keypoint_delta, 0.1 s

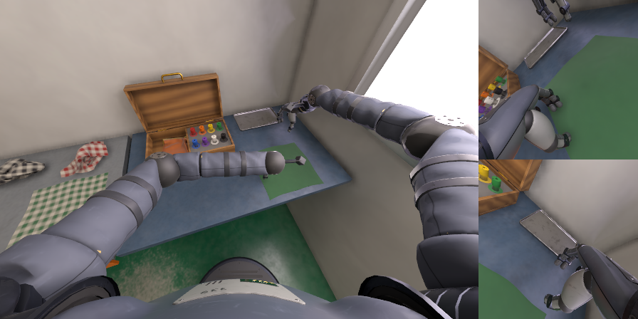R 216 489 597, 0 100 0, -41 0 91, 58, tips 15 11 124, 23 83 126, 6 83 125, -10 40 66, -22 40 59. L 105 576 395, 0 100 0, 10 0 -100, 49, tips 15 -15 124, 23 -79 125, 6 -79 125, -10 -40 66, -21 -39 60. Base. Head 0 52. Camera 591, 0 78 62, 100 0 0

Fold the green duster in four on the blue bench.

R500500500499500504502500496t500500500i500500500m500500500l500500500 L496501499500500495499501504t500500500i500501500m501499501r500500500l500500500
